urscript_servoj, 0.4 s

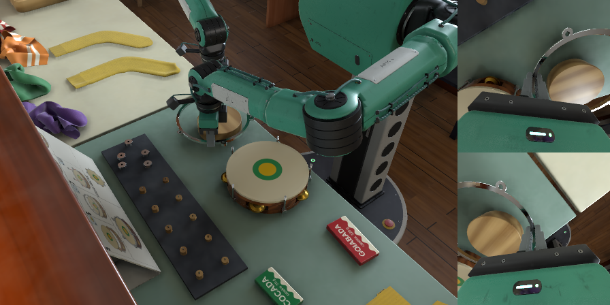R joints 91 58 -112 135 -106 74 -65, 391 -235 55, 1 1 -100, -59 -81 -1, 8. L joints 87 9 -103 95 86 -76 50, 513 -70 54, 0 -1 -100, -60 -80 1, 8. Torso joints 592. Base. Camera 968 675 877, -40 -58 -71, -82 58 -1
servoj([1.5886, 1.0180, -1.9598, 2.3558, -1.8443, 1.2903, -1.1352]) # right
rq_move(237) # right
servoj([1.5271, 0.1516, -1.8002, 1.6503, 1.5064, -1.3317, 0.8688]) # left
rq_move(237) # left
set_torso([0.592])
set_base([0.000, 0.000, 0.0000])

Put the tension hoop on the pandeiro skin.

servoj([1.6285, 0.8444, -1.8663, 2.3646, -1.7323, 1.3585, -0.9738]) # right
rq_move(243) # right
servoj([1.5908, 0.3147, -1.7729, 1.7972, 1.5457, -1.3680, 0.8484]) # left
rq_move(241) # left
set_base([0.000, 0.000, 0.0001])
